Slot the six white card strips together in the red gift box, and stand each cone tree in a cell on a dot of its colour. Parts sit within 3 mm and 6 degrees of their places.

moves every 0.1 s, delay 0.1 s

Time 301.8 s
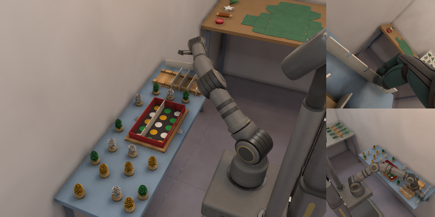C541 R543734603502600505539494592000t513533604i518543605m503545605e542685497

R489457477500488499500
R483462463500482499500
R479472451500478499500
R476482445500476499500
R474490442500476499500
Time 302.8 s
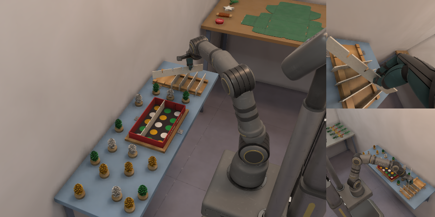C541 R527716566501600507484493598000t513533604i518543605m503545605e564658464

R473501441499475500500
R474501442499476499500e564501503
R474499441500476499500
R474499442500476499500
R474499443500476499500
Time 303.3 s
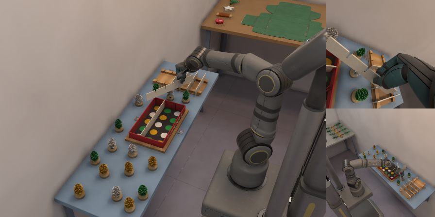C541 R514717539499600507447493585000t513533604i518543605m503545605e589658464

R475500445499476499500
R477503451499476499500
R481507458499475500500
R486512470500475500500
R491515481500477500500e513508519
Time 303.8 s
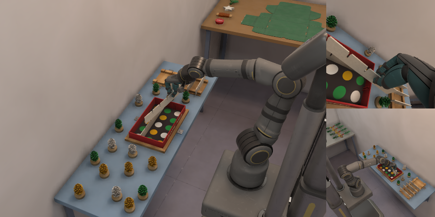C541 R506718520498600507423494564000t513533604i518543605m503545605e598660467

R496512491500484499500e508506516
hold
R499502499499497500500
hold
hold
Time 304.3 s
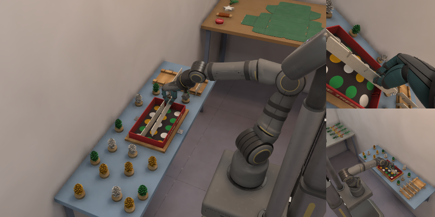C541 R504722516497600506413494549000t513533604i518543605m503545605e600662471

hold
hold
hold
R500499502
hold
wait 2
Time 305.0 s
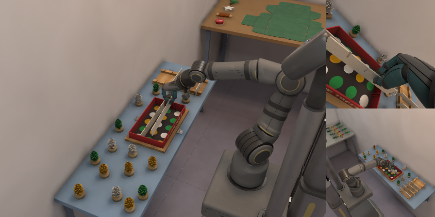C541 R505721517497600506413494549000t513533604i518543605m503545605e600662471

Rt503512495i499492497m500495497
R499503501501500501500
R500505501502501502500
R500507501502501503500
R500507500
R500507500
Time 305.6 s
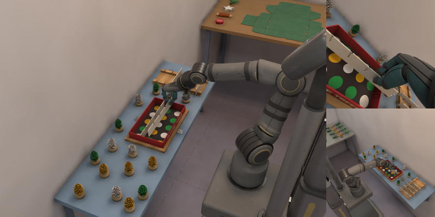C541 R505723517495600508414492550000t513533604i519543606m503545604e600662470

R500508500
R500508500
R500507501
R499507500
R499505500
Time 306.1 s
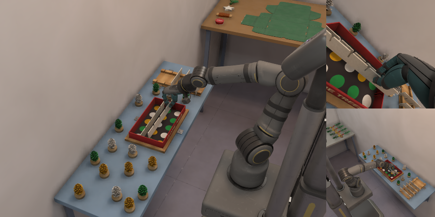C541 R505726517494599508414491550000t513533604i519543606m503545604e599661469

R498504499
R499504499499500501500
R500506500497500502500
R500507501496500502500
R500507502496500502500
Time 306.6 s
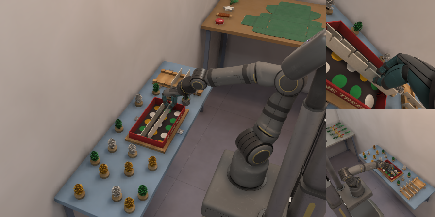C541 R504729517493600506414491550000t513533604i519543606m503545604e599661470

R500507502497500502500t501512495i498490496m501496498
R501506503498500501500
R501506503
R500507502
R500509502
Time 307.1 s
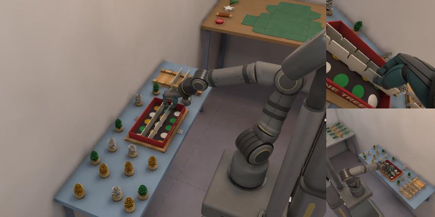C541 R504730517491600503414491550000t513534604i518543606m504544603e599662472

R500499501
R500498501t501512496i499491496m500497499
hold
hold
hold
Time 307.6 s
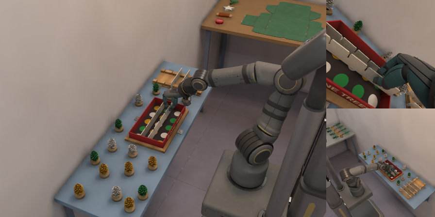C541 R504731517491600503414491550000t513534604i517544606m504545604e599662471

hold
R500495501
R500489501
R500481501
R500476501
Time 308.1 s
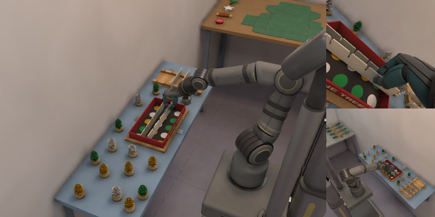C541 R505728517491600503414491550000t513534604i517544606m504545604e600662471

R500476501
R500478500
R500486500
Rt500511495
hold
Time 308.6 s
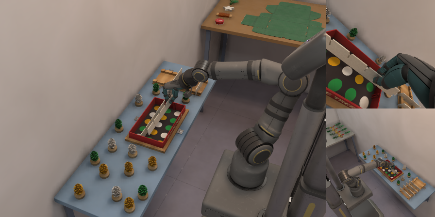C541 R505720517491600503414491550000t513534604i517544606m504545604e602663471

hold
hold
R499501501499499501500
R500504501498497503500
R500506501497495504500
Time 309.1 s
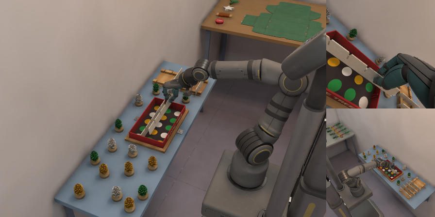C541 R505720517491600503414491550000t513534603i517544605m504545604e603663472

R500507500496494505500
R500507500496495505500
R500507500
R500507501499498502500
R500508501
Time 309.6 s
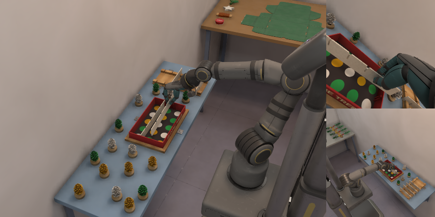C541 R505723517485599497411487544000t513534603i517543605m504545604e606667476

R500508501
R499508500
R499507500
R499507500
R500507501
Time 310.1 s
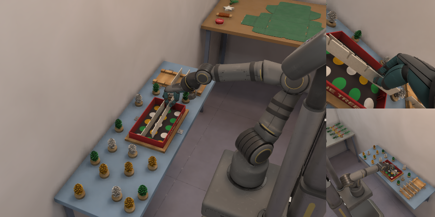C541 R505726517484599497411487544000t513534603i517543605m504545604e606666477

R499507500
R499505499
R499504498499500500500
R499504500498500500500
R500506501497500501500
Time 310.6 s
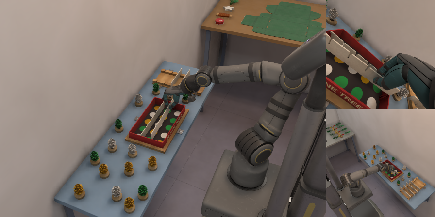C541 R505728517484599497411487544000t513534603i517544605m504545604e605666477

R500507502496500502500
R500507502496500502500
R500507502
R500506502498500501500
R500506502
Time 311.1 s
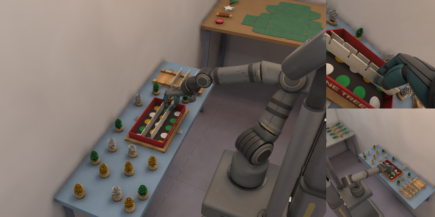C541 R505731517482598492411487544000t513534603i517544605m504545604e606668480

R500507501t500511496m500496498
R500507501
R500508501
R500507501
R500508501
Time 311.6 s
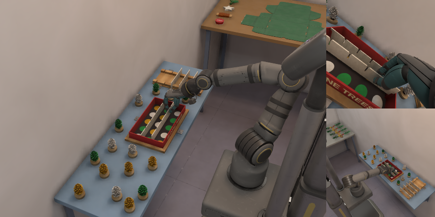C541 R505734517482598492411487544000t513534603i517543605m503545604e605668481

R500507500
R499507500
R499506500t500507498i500494498m500497499
Rt500502500i500498500m500499500
Rt500499500i500501500m500501500
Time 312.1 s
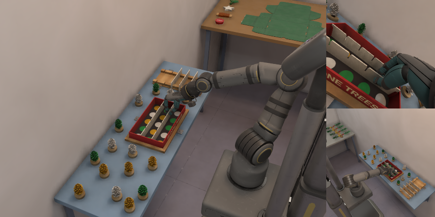C541 R505737517482598492411487544000t512533604i517544606m503545604e604668481

R500501500t500499500i500501500m500502500
Rt500498499i500504500m500502499
Rt500498500i500504500m500503500
Rt500494500i500511499m500506500
Rt500494501i500512498m500506501
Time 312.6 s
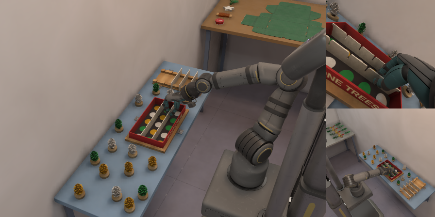C541 R505737517482598492411487544005t512530604i517547607m503549604e604668481

Rt500496501i500512499
Ri500504499
Ri500499500
hold
hold
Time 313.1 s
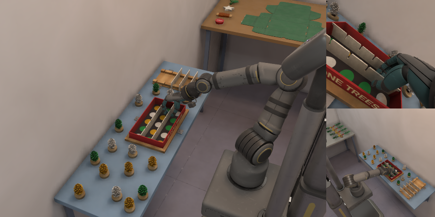C541 R505737517482598492411487544016t512525605i517555605m503553605e604668481

hold
hold
hold
R499490501
R501480502
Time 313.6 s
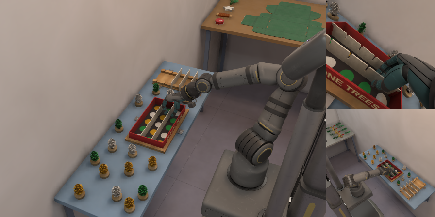C541 R505737517482598492411487544015t512525605i517554605m503553605e604668481

R507470511501500499500
R515469521501500498500e517511502
R525475536502499497500t500499500
R533485546502499497500
R538493553503499496500
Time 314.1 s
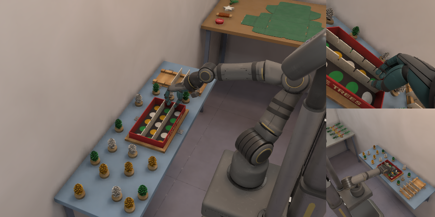C541 R510726525484598493411488544016t512525605i517554605m503553605e611672483

R539498554503500496500
R539499555503500496500
R539499555503499497500
R539499554503499497500e507520519
R538499553503499497500e505519519
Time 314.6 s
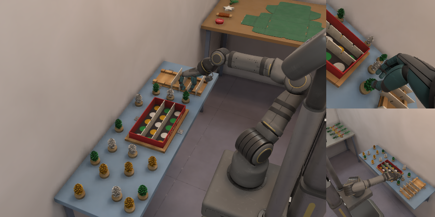C541 R527725548488599497410491542016t512525605i517554605m503553605e615680489

R534500549503500496500e501517518
R530500543503500496500
R524500534503500496500
R519499526503499496500
R511499516
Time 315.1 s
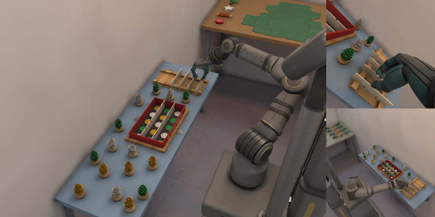C541 R541725567494600501409494541016t512525605i517554605m503553605e615686496

hold
hold
hold
R499500500
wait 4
R498500500
hold
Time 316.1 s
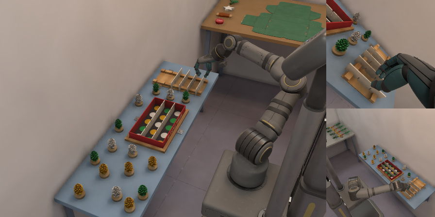C541 R543725569495600502409495541016t512525605i517554605m503553605e615686496

hold
hold
R499509499
R499518498501500500500
R500525498
R500525499
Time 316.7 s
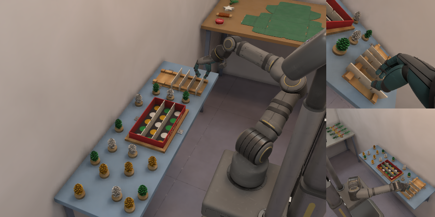C541 R542729569495600503409494541016t512525605i517554605m503553605e616687496

R500520500
R499515500t500504500i500499501m500498501
R499510500t500506500i500497501m500496501
Rt500506499i500496500m500495500
Rt500506500i500494500m500494500
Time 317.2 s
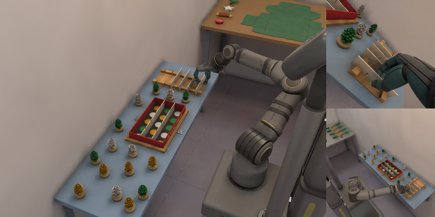C541 R543736569495600503409494540011t512528605i517552606m503551606e617689497

Rt500505500i501494500m500494500
Rt500504500i501494500m500494500
Rt500505500i500493500m500499500
Rt501504498i499497498m500498498
Rt501509496i499495497m501496497
